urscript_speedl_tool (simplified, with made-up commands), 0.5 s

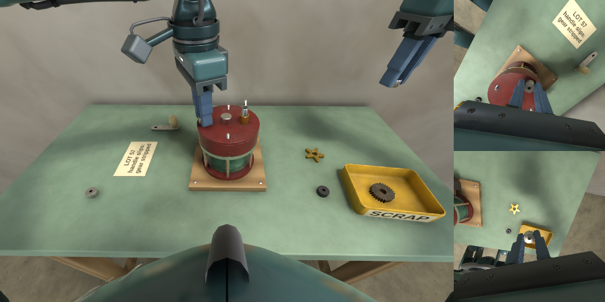R 295 141 318, 0 100 0, 92 0 39, 20. L -45 206 296, 0 100 0, -44 0 90, 20. Base. Head 0 46. Camera 357, 0 72 70, 100 0 0

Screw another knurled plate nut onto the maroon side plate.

right: speedl(in_tool([0.000, 0.000, 0.000, 0.00, 0.00, 0.00]), a=5)
right: rq_move(255)
left: speedl(in_tool([0.000, 0.001, 0.000, 0.00, 0.00, 2.22]), a=5)
left: rq_move(255)
set_base([0.000, 0.000, 0.000])
set_head([0.00, 0.00])
